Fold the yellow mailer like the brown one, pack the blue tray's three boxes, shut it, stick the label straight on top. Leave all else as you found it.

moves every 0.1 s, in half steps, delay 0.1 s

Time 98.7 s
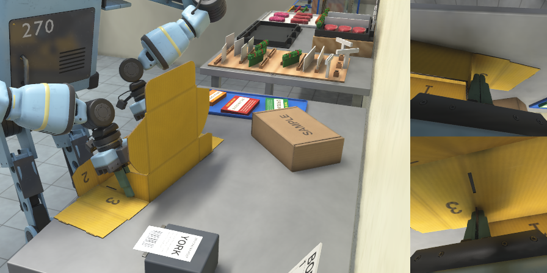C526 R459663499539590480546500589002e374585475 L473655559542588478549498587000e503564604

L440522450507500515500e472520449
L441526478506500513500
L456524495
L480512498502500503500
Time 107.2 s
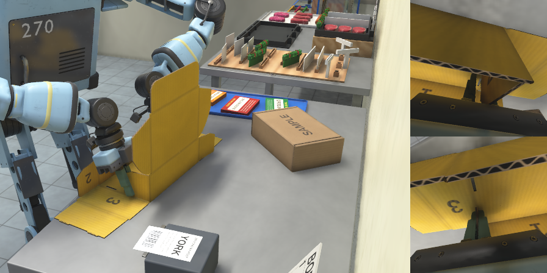C526 R459662499534593483545500589002e376584475 L485662550536591479548501587006e505575616

L499522510503500501540
R503512501 L501510509
R503522501 L502494506
R500524500 L517468508497502502500
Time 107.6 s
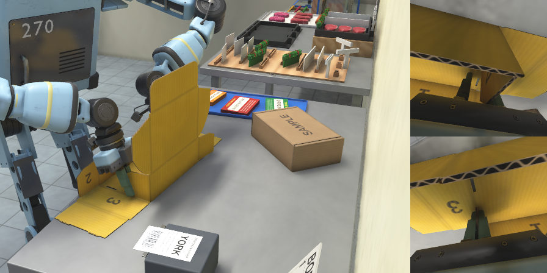C526 R459663499534592483545500589003e376584476 L485662551535592481548500588043e505575617

L542440521489502505500
L554452548484502508500
L558484572482504509500e515470628
L556502585484504508500
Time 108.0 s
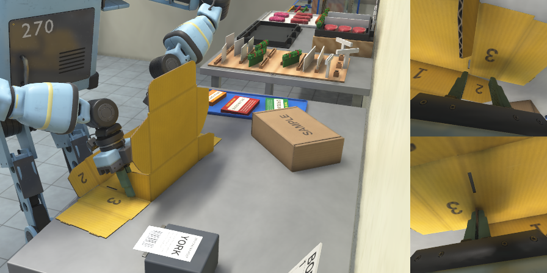C526 R459663499535592483545500589002e376584476 L494653559531591472550510586046e509568630

L556504585484504508500
L567506564484504508500
L581506534488502507500
L592504496e496494517
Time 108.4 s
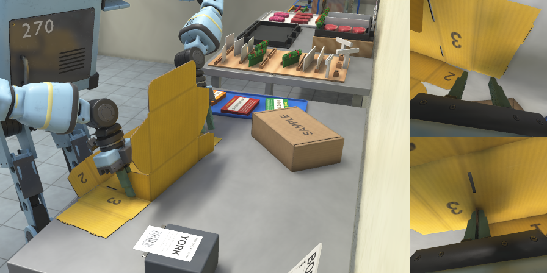C526 R459663499535592483545500589002e376584476 L510653575525588459551524582046e507563661

L595504463498500501540e507498474
L564506462500500500540
L524504475500500500540
L499508487500500500540
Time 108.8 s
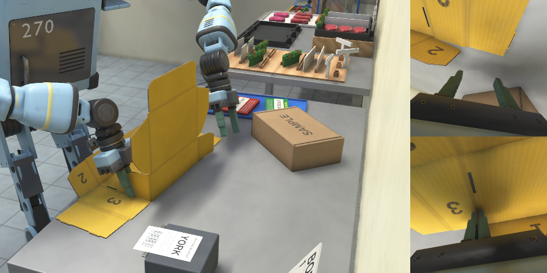C526 R459663499535592483545500589002e376584476 L524654569525587458551525582081e508563656

L493508485500500500529
L494508487
L494508487
L472508501503500498500
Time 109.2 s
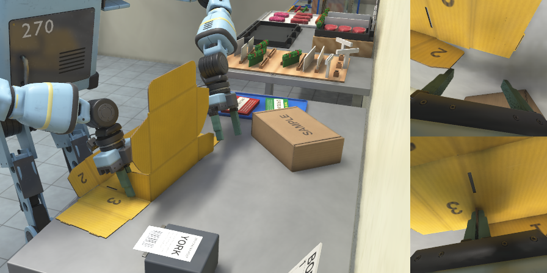C526 R459663499535592483545500589002e376584476 L522655566525587458551525582110e508564653

L441506519505498497500
L422502523508498495500
L419502511512498493500
L423502487516496492500e507516444
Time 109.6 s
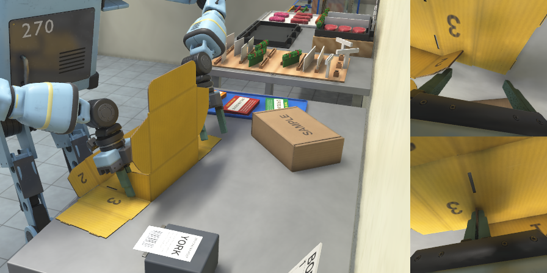C526 R459663499535592483545500589002e376584476 L507656570529589464551518584110e508567654

L432500463520496490500e508516405
L446498442521496489500e504516384
L461500427518496491500e494516378
L484500418512498493500
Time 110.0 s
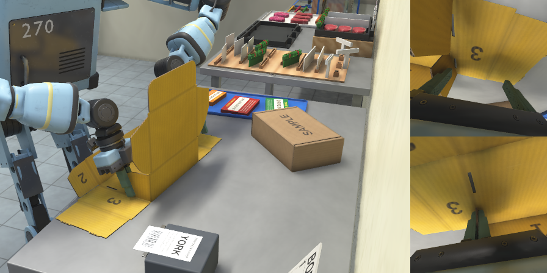C526 R459663499535592483545500589002e376584476 L494656559536591478548502588110e508571631

L505500414
L513502438
L508500471
L494500475
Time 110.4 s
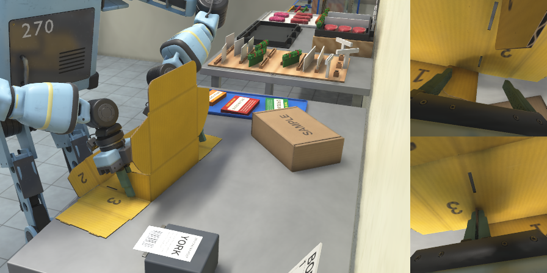C526 R459663499534592483545500589002e376584476 L495655547537591480549499587110e506572619

L482502457
L462500474501498502500
L444496516
L435498551500500504500
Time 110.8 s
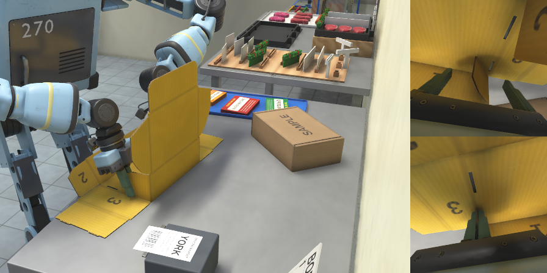C526 R459663499534592483545500589002e376584476 L488655542537591481548499588110e504573613

L438502563500500504500
L445504566503500505500
L449504565
L464504549502500503500
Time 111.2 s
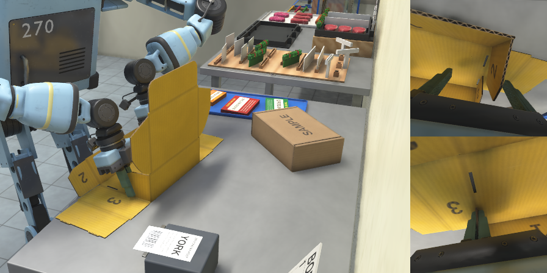C526 R459663499534592483545500589002e376584476 L473655558534592482548500588110e505576619

hold
L500502500
hold
R497520499501498502490 L502502499500500500460
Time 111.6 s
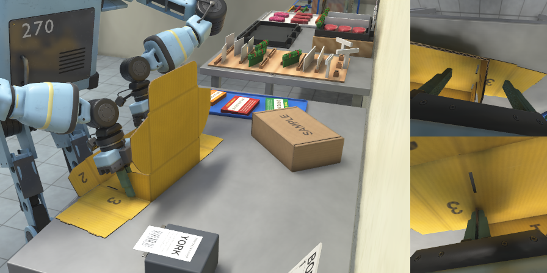C526 R459663499534592483545500589002e376584476 L471655560533593482548500588110e505577620

L503516498500500500460
L508536497500500500460
L519534493500502500460e498506497
L530512484501502502470
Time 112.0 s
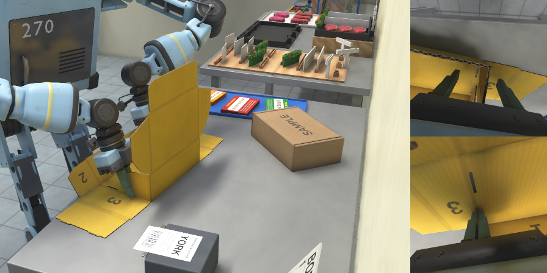C526 R459663499534592483545500589002e376584476 L473661560533593482549500587066e505578620

L539498475500500500500
L542502476499500498500
L543508478498500497500
L543512478500500496500
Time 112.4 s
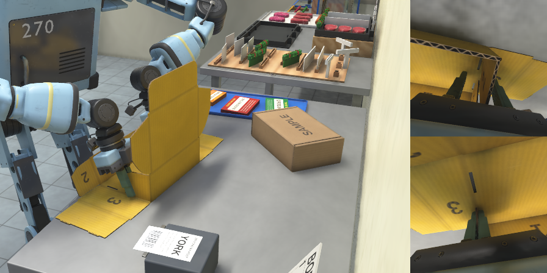C526 R459663499534592483545500589002e376584476 L482661555534592481549500587050e505576620

L531518482500500496500
L515524490499500498460
R499514498502498506500 L502522499498500501460
R500504500505498511500 L500522504502500499460
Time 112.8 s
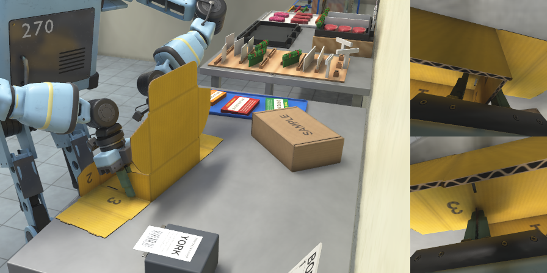C526 R459663499534592483545500589002e376584476 L486662551535591479549501587028e505577619

R501500502 L504522510503498498472
hold
R501504502502500503500
hold
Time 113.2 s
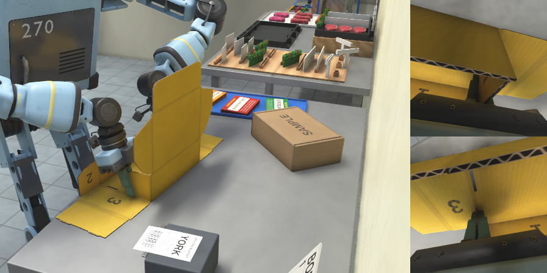C526 R459662499531594485545500589002e377583476 L486662552535591480548501588003e505577619

hold
R501504502502500503518
L500522507503502498506
hold
hold
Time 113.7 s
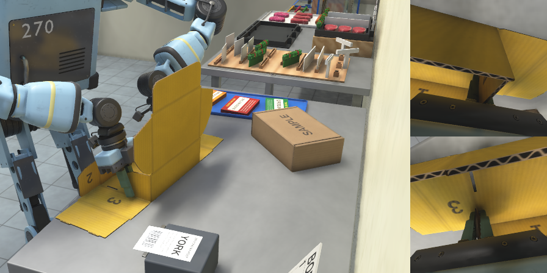C526 R459663500530594485545500589016e377583476 L486662552535591479548501588002e505577619

R497488502
R481454512
R462424519499502498496
R450414518496506493500
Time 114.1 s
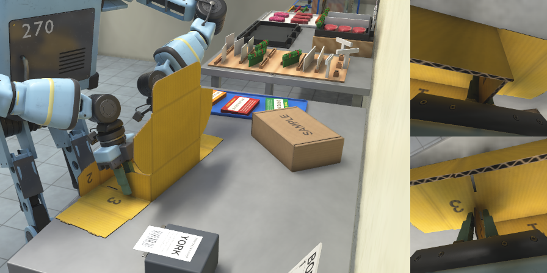C526 R456656501530594485545500589020e374579473 L486662552535591479549501587003e505577619

R436424512495508492496
R418446509497504499500
R401470508504502510497
R393492506509502514500
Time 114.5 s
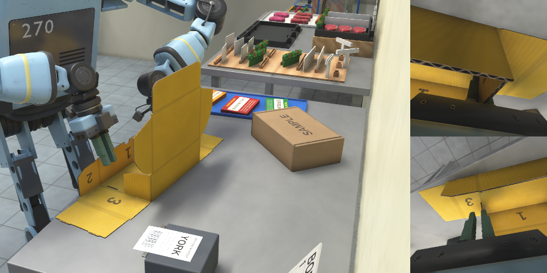C526 R440641504532593482548500588008e362573466 L486662552535591479549501587003e505577619

R402510505509500514497
R434536504507500515500
R469558500506500513500
R497580495506500510500
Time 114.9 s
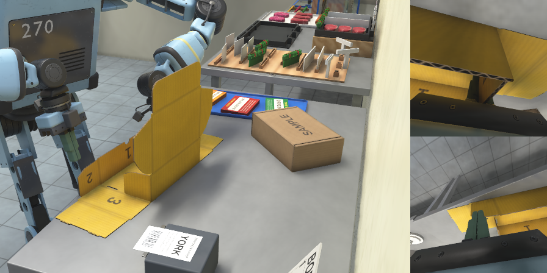C526 R422645505523597487549500587000e352575465 L486662552535591479549501587003e505577619

R518582487506500510500
R546554471505500511500
R569522463505500511500
R582506476507500512500
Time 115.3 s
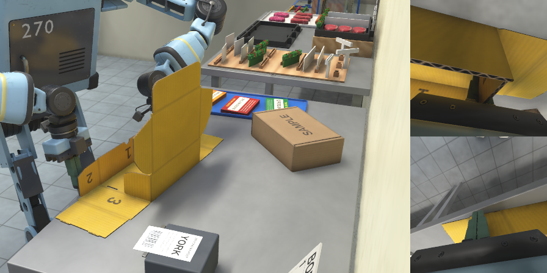C526 R428659501515598491549501587000e360579468 L486662552535591479549501587003e505577619

R585504503509500514500
R577504536508500516500
R561506563508500516500
R536506579510500515500
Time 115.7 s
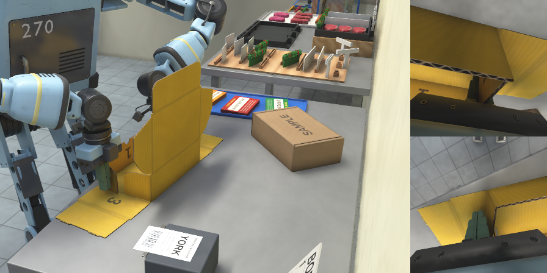C526 R443660503505600497549500587000e375580473 L486662552535591479549501587003e505577619

R512506582509500514500
R490506570506500513500
R477506550504500510500
R483504525
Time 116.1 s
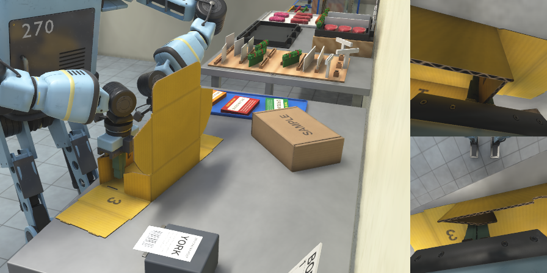C526 R446661521493600503548501587000e386584481 L486662552535591479549501587003e505577619

R498502497502500499500
R517494452497500492500 L502522506
R524484411493500488500
R511470398
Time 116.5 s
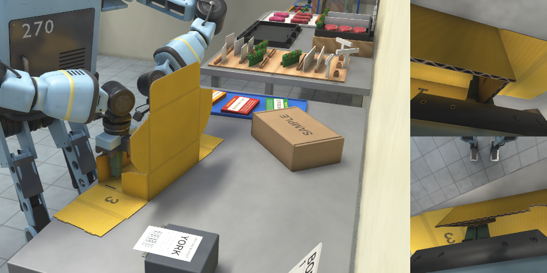C526 R447660516497600502549500587000e383581478 L486662552535591479549501587003e505577619

R492460401501500494500
R477456408509500487500
R470458415514500481500
R464460416515500479500
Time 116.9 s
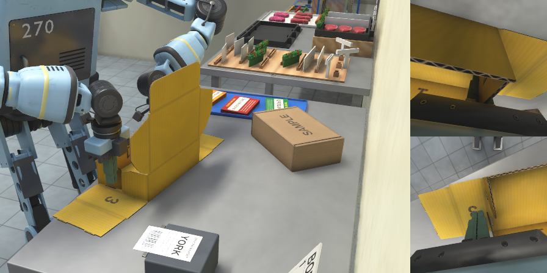C526 R444651495505600505548494587000e368575469 L486662552535591479549501587003e505577619

R464458416517500478500 L502520506
R466458417517500478500 L502512506
R466458417517500478500 L502506506500498500500
R465456415517500478500 L502506506490498506500
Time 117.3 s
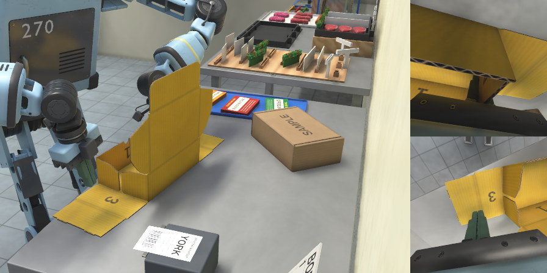C526 R437643479520597515546477586000e352572464 L486662552535591479549501587003e505577620

R468462428513500480500 L500506504480498513500
R483480461507500489500 L498506504475500516500
R495496489 L498506504473500517500
L497506502473500517500
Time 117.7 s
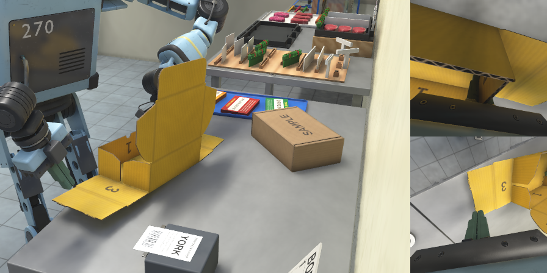C526 R431635464533591524542463583000e338570463 L486662552529590468548515586003e507577628

R507504512 L497506502476500515500
R525506543 L497506502486500509500
R535506563 L497506502499500503500
R527500547 L497508502511500495500
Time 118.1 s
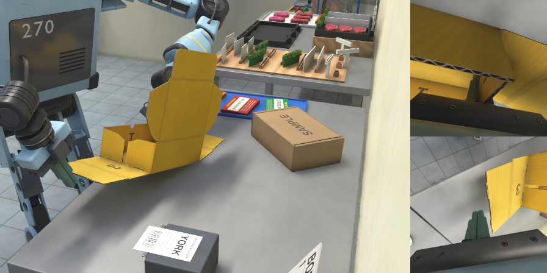C526 R434635470533591524542463583000e341571463 L487662552521586454546532582003e507578637

R520494539e519496500 L494508499520500490500
R528496548e528496499 L493508497523502488506
R539494554502500499520 L496510498525502487500
R547504563 L496516498525500487500
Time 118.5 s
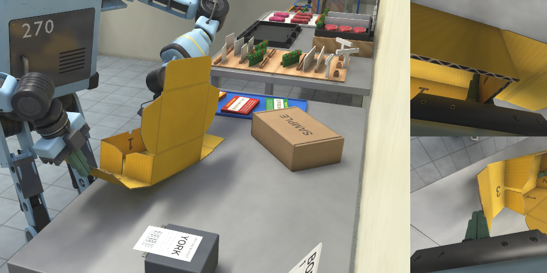C526 R440633479533591524542464583001e347570463 L487662553530590469548514587003e506577626

R551512565500500500534 L496522498521500489500
R551514562496500500500 L497522499512500493500e490506466
R548512557491500501530
R542516552488502503500 L498522501502500499500
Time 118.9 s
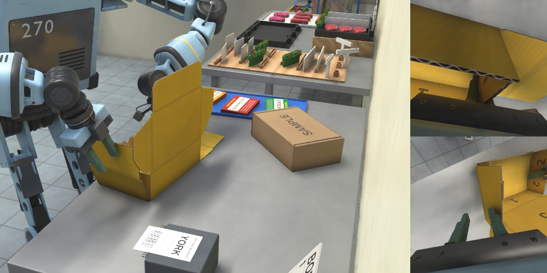C526 R450635493533592522542465584049e359573466 L486662552535591480549501587003e505576620

R538528545485502502524
R538546542484502501500
R538556538481504500500
R523556514477504501500
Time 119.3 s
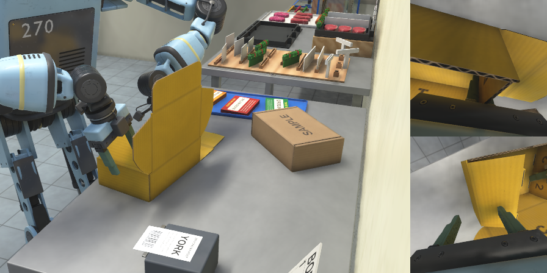C526 R458643503532594511544476586080e372577471 L486662552535591480549501587003e505576620

R508546495478504499500
R502526489487502499500
hold
hold
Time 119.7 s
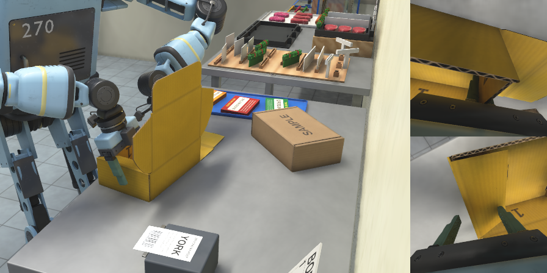C526 R460650503532595498546486588080e374579473 L486662552535591480549501587003e505576620

R500520496490504499485
R498534494480508498465
R497534488477506498500
R499524477477504498475
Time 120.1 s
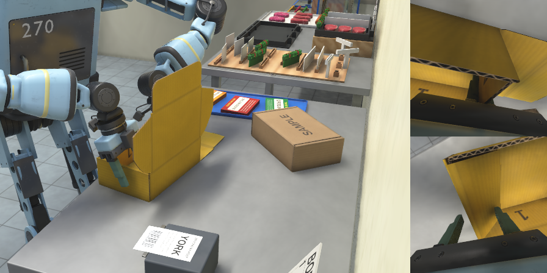C526 R460654503533594489549493587053e376582474 L486662552535591480549501587003e505576620

R498514475483502496500
R497506481491502494488
R494504480
R494504480496502500481
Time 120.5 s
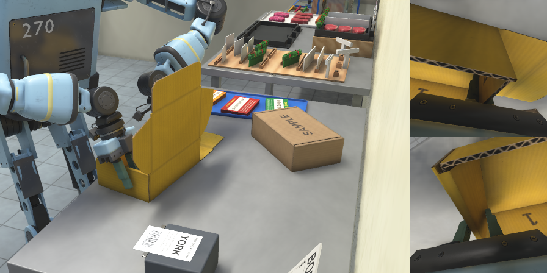C526 R460656501537591480549499587025e376582475 L486662552535591479549501587003e505576619

R497504483497502502500
hold
R502508496
R507510503
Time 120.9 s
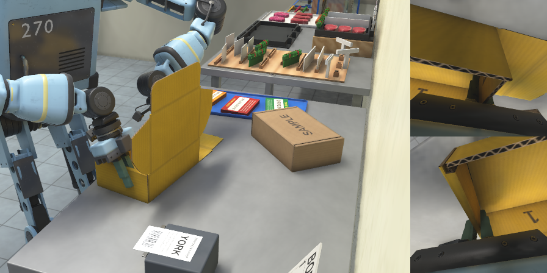C526 R459655499537591479550499587009e375582474 L486662552535591479549501587003e505576619

hold
hold
R507514507
R505520511
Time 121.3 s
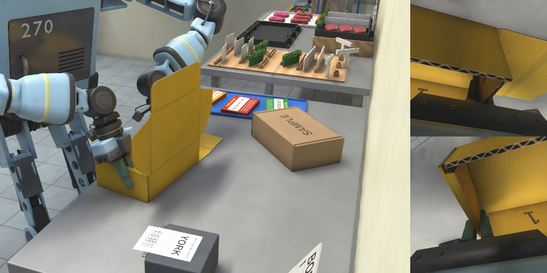C526 R459655499537590478550500587009e375582474 L486662552535591479549501587003e505576619

R505522511
hold
R505522511
R505524511501500502510
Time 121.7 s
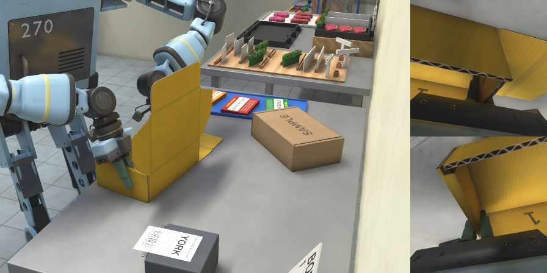C526 R459656499537590478550500587009e375582475 L486662552535591479549501587003e505576619

R505534511
R506536506
R503526501495502503500
R500530500492502505500
